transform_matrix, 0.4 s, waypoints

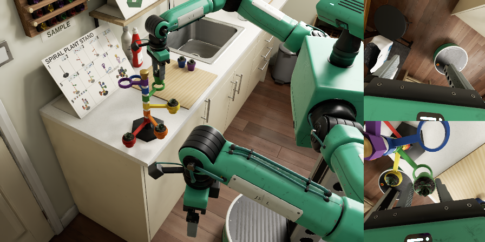R 683 -106 236, 0 0 -100, 67 -75 0, 49. L 435 546 335, 0 0 -100, 0 -100 0, 110. Base. Camera 415 933 979, 11 -72 -69, -98 -18 3
right matrix: 0.746 0.666 -0.001 0.683 0.666 -0.746 -0.002 -0.106 -0.002 0.001 -1.000 0.236; gripper: 0.049
left matrix: 1.000 0.001 -0.001 0.435 0.001 -1.000 -0.001 0.546 -0.001 0.001 -1.000 0.335; gripper: 0.110
base: 0.000 0.000 0.000

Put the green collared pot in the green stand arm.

right matrix: 0.746 0.666 0.000 0.685 0.666 -0.746 -0.002 -0.098 -0.001 0.002 -1.000 0.204; gripper: 0.045
left matrix: 1.000 0.001 -0.001 0.435 0.001 -1.000 -0.001 0.547 -0.001 0.001 -1.000 0.335
